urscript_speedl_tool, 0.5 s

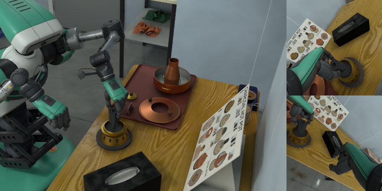R -255 816 923, 6 100 -2, 95 -6 -31, 13, tips 15 27 124, 15 66 126, 6 44 74, -10 40 66, -22 39 60. L -74 875 1087, 2 100 -1, -67 2 74, 23, tips 15 -20 124, 15 -69 125, 7 -45 63, -10 -42 56, -22 -42 51. Base. Camera 1017, 3 59 81, 100 -5 0

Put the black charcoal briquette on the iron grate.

speedl(in_tool([0.000, 0.000, 0.000, 0.00, 0.00, 0.00]), a=5) # right
rq_move(220) # right
set_thumb([0.000, 0.000, 0.000]) # right
set_index([0.000, 0.000, 0.000]) # right
set_middle([0.000, 0.000, 0.000]) # right
set_ring([0.000, 0.000, 0.000]) # right
set_little([0.000, 0.000, 0.000]) # right
speedl(in_tool([0.003, 0.004, 0.071, 0.02, -0.01, 0.00]), a=5) # left
rq_move(235) # left
set_thumb([0.000, 0.000, 0.000]) # left
set_index([0.000, 0.000, 0.000]) # left
set_middle([0.000, 0.000, 0.000]) # left
set_ring([0.000, 0.000, 0.000]) # left
set_little([0.000, 0.000, 0.000]) # left
set_base([0.000, 0.000, 0.000])
